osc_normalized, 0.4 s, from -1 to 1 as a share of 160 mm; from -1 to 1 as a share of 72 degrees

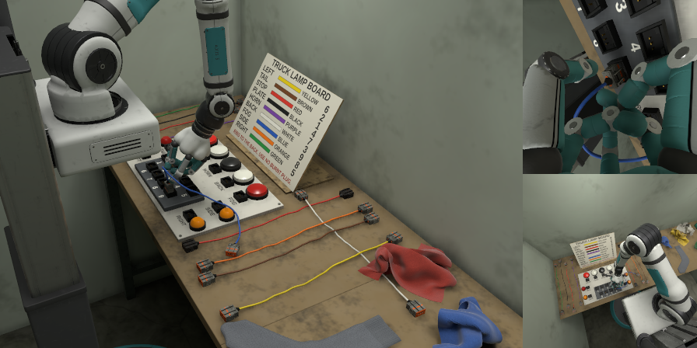R 283 183 92, -49 20 -85, 7 -96 -27, 28, tips 0 -35 147, 25 -8 108, -5 -6 133, -14 20 147, 20 7 93. Base. Camera -124 -1027 894, 41 73 -54, 87 -49 1

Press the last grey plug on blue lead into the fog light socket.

[0.246, -0.157, 0.261, -0.034, -0.082, -0.214, 0.65, 0.000, 0.000, 0.000, 0.000, 0.000, 0.000, 0.000, 0.000, 0.000, 0.000, 0.000, 0.000, 0.000, 0.000, 0.000, 0.000, 0.000, 0.000]
